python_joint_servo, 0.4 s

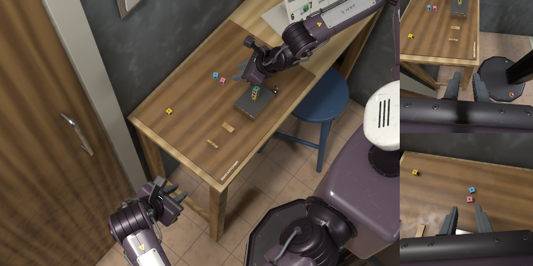R joints 114 50 -122 122 -49 -25 -41, 535 -151 123, 60 14 -79, 26 -97 3, 31. L joints 51 83 -44 108 -77 39 30, 413 267 171, 0 -71 -70, -100 1 0, 22. Torso joints 691. Base. Camera 110 508 1361, 28 -31 -91, -77 -64 -2
right.servo_j([1.990, 0.875, -2.121, 2.125, -0.851, -0.431, -0.713])
right.gripper.move(0.031)
left.servo_j([0.885, 1.446, -0.767, 1.888, -1.340, 0.673, 0.528])
left.gripper.move(0.022)
torso.move(0.691)
base.move(0.000, 0.000, 0.000)

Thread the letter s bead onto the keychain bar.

right.servo_j([1.866, 0.739, -2.134, 1.707, -0.720, -0.060, -1.119])
left.servo_j([0.883, 1.449, -0.766, 1.890, -1.338, 0.675, 0.528])
